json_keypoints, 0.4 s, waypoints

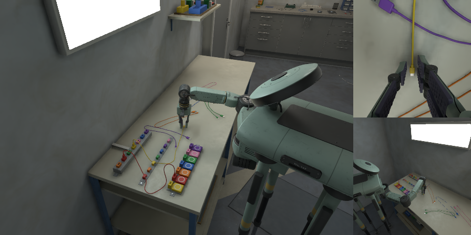R 706 -135 886, 0 0 -100, 86 50 0, 20. Base. Camera -64 833 1810, 53 -62 -57, -76 -65 -1
{"arm": {"points": [706.2, -135.3, 1005.7, 688.6, -144.9, 885.6, 723.5, -124.6, 885.7]}, "base": [0.0, 0.0, 0.000]}

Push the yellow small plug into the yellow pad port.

{"arm": {"points": [707.5, -136.8, 1002.7, 689.7, -146.2, 882.7, 725.0, -126.5, 882.7]}, "base": [0.0, -0.1, 0.000]}
